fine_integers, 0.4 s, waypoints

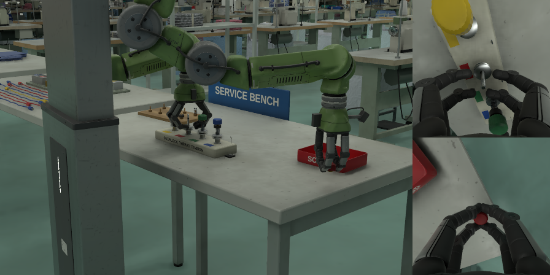R 394 -367 875, 0 0 -100, -29 -96 0, 0, tips 19 -3 146, 18 4 146, -18 2 146, -18 -4 147. L 286 159 870, 0 0 -100, 98 -18 0, 33, tips 18 25 131, 18 -23 131, -18 -16 128, -18 16 128. Base. Camera -567 -1415 1313, 49 84 -25, 86 -50 0
39378,-36723,87488,31061,-4683,-47,0,1920,-320,14634,1842,406,14614,-1842,221,14565,-1842,-399,14652,28586,15860,86997,-24110,-20110,-40,3252,1850,2548,13132,1842,-2304,13142,-1843,-1642,12800,-1843,1636,12813,0,0,0

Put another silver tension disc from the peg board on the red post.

39406,-36678,87494,31061,-4683,-38,0,1820,305,14333,1842,-424,14180,-1842,-569,14167,-1842,526,14221,28586,15860,87597,-23975,-20261,-6,2935,1850,2252,13077,1842,-2289,13087,-1842,-2100,12921,-1842,2094,12933,45,-4,-1
